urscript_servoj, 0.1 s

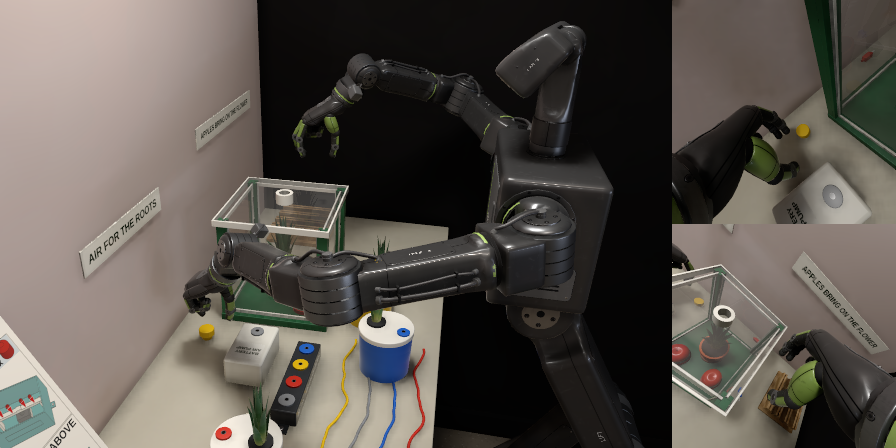R joints 107 68 -88 105 83 -73 30, 507 -312 335, 1 0 -100, 99 17 1, 57, tips 15 11 125, 24 82 125, 6 83 125, -10 40 66, -21 39 60. L joints 83 26 -98 71 -109 43 -136, 633 79 106, -7 -16 -99, -97 23 3, 47, tips 15 -16 124, 24 -78 125, 6 -78 125, -10 -40 66, -21 -39 60. Torso joints 470. Base. Camera 194 1058 835, 17 -88 -44, -98 -20 2
servoj([1.8655, 1.1879, -1.5279, 1.8391, 1.4489, -1.2692, 0.5200]) # right
rq_move(104) # right
set_thumb([0.015, 0.011, 0.125]) # right
set_index([0.024, 0.082, 0.125]) # right
set_middle([0.006, 0.083, 0.125]) # right
set_ring([-0.010, 0.040, 0.066]) # right
set_little([-0.021, 0.039, 0.060]) # right
servoj([1.4447, 0.4517, -1.7168, 1.2369, -1.9021, 0.7558, -2.3677]) # left
rq_move(131) # left
set_thumb([0.015, -0.016, 0.124]) # left
set_index([0.024, -0.078, 0.125]) # left
set_middle([0.006, -0.078, 0.125]) # left
set_ring([-0.010, -0.040, 0.066]) # left
set_little([-0.021, -0.039, 0.060]) # left
set_torso([0.470])
set_base([0.000, 0.000, 0.0000])

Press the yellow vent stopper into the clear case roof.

servoj([1.8675, 1.1866, -1.5267, 1.8387, 1.4496, -1.2711, 0.5208]) # right
set_index([0.024, 0.083, 0.125]) # right
set_middle([0.006, 0.082, 0.125]) # right
servoj([1.3913, 0.3228, -1.7081, 1.0457, -1.8804, 0.6984, -2.4408]) # left
rq_move(130) # left
set_ring([-0.010, -0.040, 0.067]) # left
set_little([-0.021, -0.039, 0.059]) # left
set_base([0.000, 0.000, -0.0005])
